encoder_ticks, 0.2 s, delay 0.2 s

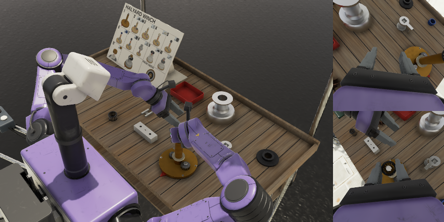R joints 137 36 57 123 99 32 12, 454 25 160, 34 61 -72, 87 -49 0, 38. L joints 128 56 51 116 92 37 -3, 548 130 106, 47 -52 -71, -74 -67 0, 63. Torso joints 679. Base. Camera -183 -618 1070, 50 56 -66, 75 -66 1
3610,2453,2694,3446,3170,2407,2188,38,3500,2688,2629,3371,3092,2466,2010,63,679,0,0,2048

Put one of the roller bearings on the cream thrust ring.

3586,2408,2619,3463,3039,2302,2344,0,3499,2688,2629,3371,3093,2466,2009,63,679,0,0,2048
